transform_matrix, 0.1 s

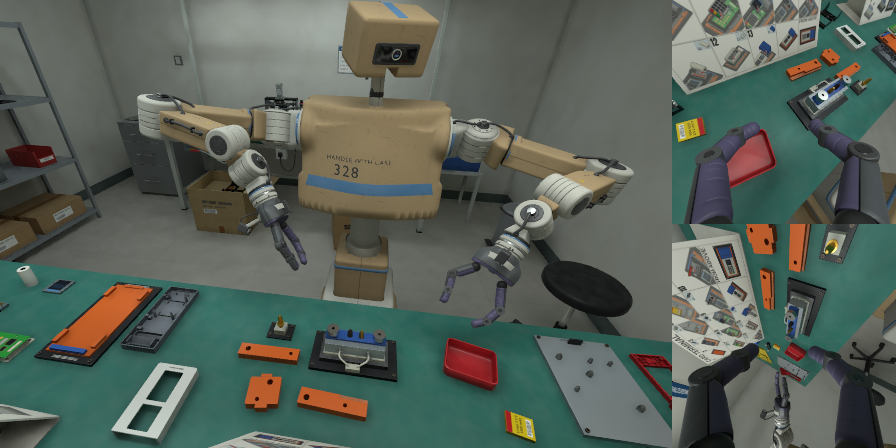R 374 -136 221, 41 56 -72, -88 2 -48, 57, tips 0 -38 146, 0 37 147. L 413 219 172, 45 -55 -70, -55 -79 26, 58, tips 0 38 146, 0 -37 147. Base. Camera 903 9 641, -85 -10 -51, -14 99 3
right matrix: 0.254 -0.877 0.407 0.374 -0.826 0.021 0.563 -0.136 -0.502 -0.479 -0.720 0.221; gripper: 0.057; thumb: 0.000 -0.038 0.146; index: 0.000 0.037 0.147
left matrix: 0.698 -0.554 0.455 0.413 -0.274 -0.792 -0.545 0.219 0.662 0.256 -0.704 0.172; gripper: 0.058; thumb: 0.000 0.038 0.146; index: 0.000 -0.037 0.147
base: 0.000 0.000 0.000

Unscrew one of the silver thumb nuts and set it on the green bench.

right matrix: -0.062 -0.876 0.477 0.384 -0.795 0.333 0.507 -0.136 -0.603 -0.348 -0.718 0.195; gripper: 0.058
left matrix: 0.697 -0.554 0.455 0.413 -0.273 -0.792 -0.546 0.219 0.663 0.257 -0.704 0.172; thumb: 0.000 0.038 0.147
